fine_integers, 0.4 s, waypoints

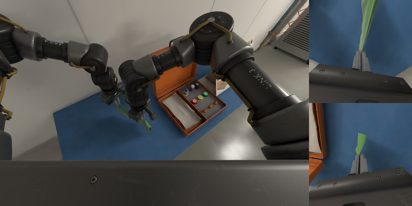R 377 65 152, 0 0 -100, -86 51 0, 2. L 462 206 152, 0 0 -100, -86 52 0, 2. Base. Head 0 57. Camera 120 1 693, 54 0 -84, 0 -100 0
37681,6475,15239,15499,-27298,-8,207,46201,20579,15185,-15403,27354,66,241,0,0,0,-16,10001

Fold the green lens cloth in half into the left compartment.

37705,6343,15223,15379,-27362,-10,174,46125,20480,15257,-15378,27351,88,353,1,0,-2286,-23,9998
